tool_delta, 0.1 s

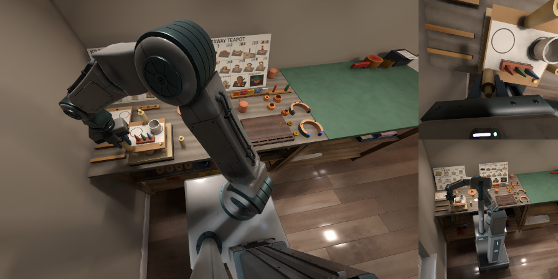R -352 504 284, 0 100 1, 91 0 42, 27. Base. Camera 1493, 0 86 52, 100 0 0

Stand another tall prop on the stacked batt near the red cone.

R500501500500500500513 B500500500
